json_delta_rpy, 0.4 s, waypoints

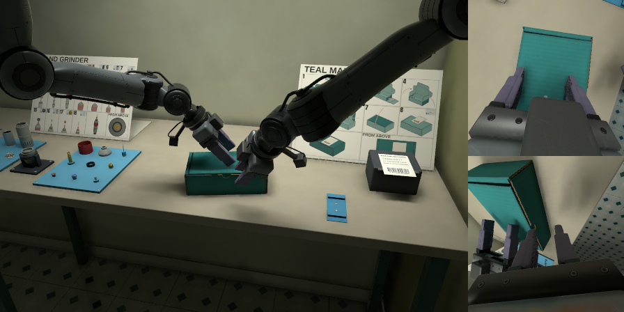R 124 -136 100, 50 34 -80, -86 7 -51, 30. L 263 -114 89, 2 -62 -78, -99 7 -9, 70. Base. Camera -628 -66 543, 89 -6 -46, -8 -100 -2

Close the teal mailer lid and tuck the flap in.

{"right": {"position": {"x": -8.9, "y": -53.1, "z": 1.4}, "rotation": {"roll": -2.9, "pitch": -5.9, "yaw": -3.9}, "grip": 0.38}, "left": {"position": {"x": -0.2, "y": 0.2, "z": -7.9}, "rotation": {"roll": 0.2, "pitch": -0.1, "yaw": 0.0}}}
